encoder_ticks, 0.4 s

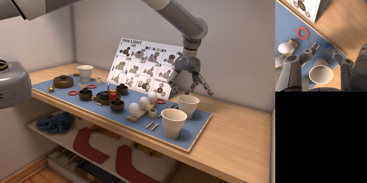R joints 6 60 -4 60 -7 68 1, 786 -77 98, 6 11 -99, 83 -56 -1, 30, tips 0 -28 175, 30 125 157, 0 26 178, -30 125 157. Torso joints 790. Base. Camera 77 -646 440, 57 73 -38, 80 -60 6
2121,2734,2000,2726,1972,2823,2054,30,0,-28,175,30,125,157,0,26,178,-30,125,157,790,0,0,2048

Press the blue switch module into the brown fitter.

2167,2847,2039,2546,1923,2918,1855,31,0,-28,175,30,124,157,0,25,178,-30,125,157,790,0,0,2048
